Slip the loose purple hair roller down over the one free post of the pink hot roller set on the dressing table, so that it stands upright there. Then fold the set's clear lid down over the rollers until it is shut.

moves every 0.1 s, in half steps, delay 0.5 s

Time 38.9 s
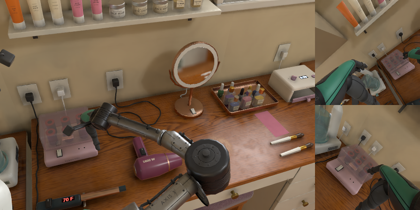C542 R451685409495600507447491584096t515488623i524605625m506608625r490540566l478540559e535626337 L403621376500600500533500405096t515512623i521394624m504394625r487393622l472396602e343600308

R535430500m499501500
R550438499
R548452501
R540464501
R521480500
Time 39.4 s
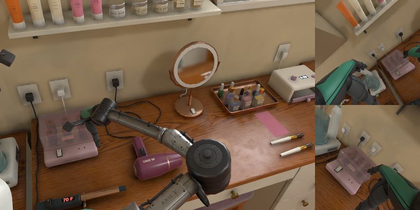C542 R452678410496600506447492584096t515488623i524605625m507605625r490540566l478540559e536625335 L403621377500600500533500406096t515512623i521394624m504394625r487393622l472396602e343600308

R508492500
hold
hold
hold
hold
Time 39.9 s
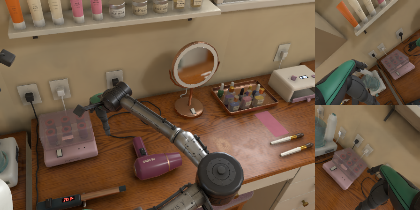C542 R462665409496600506447492584096t515488623i524605625m506606625r490540566l478540559e540630330 L403621376500600500533500405096t515512623i521394624m504394625r487393622l472396602e343600308

hold
hold
hold
hold
hold
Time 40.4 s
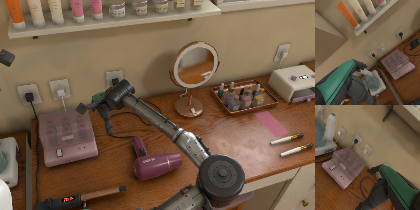C542 R463665409496600506447493584096t515488623i524605625m506606625r490540566l478540559e540630330 L403621376500600500533500405096t515512623i521394624m504394625r487393622l472396602e343600308

hold
hold
hold
hold
hold
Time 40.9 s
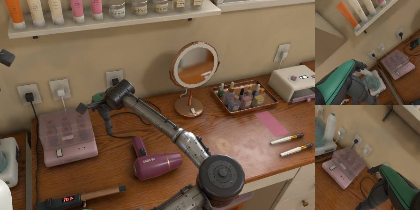C542 R463665409496600506447493584096t515488623i524605625m506606625r490540566l478540559e540630330 L403621376500600500533500405096t515512623i521394624m504394625r487393622l472396602e343600308

hold
hold
hold
hold
hold
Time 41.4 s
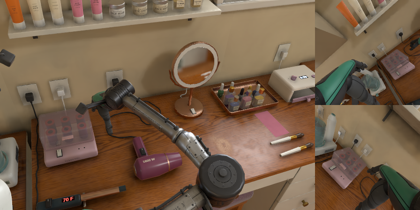C542 R463665409496600506447493584096t515488623i524605625m506606625r490540566l478540559e540630330 L403621376500600500533500405096t515512623i521394624m504394625r487393622l472396602e343600308

hold
hold
hold
hold
hold
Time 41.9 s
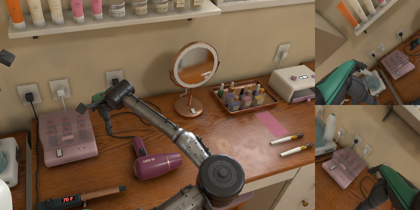C542 R463665409496600506447493584096t515488623i524605625m506606625r490540566l478540559e540630330 L403621376500600500533500405096t515512623i521394624m504394625r487393622l472396602e343600308

done
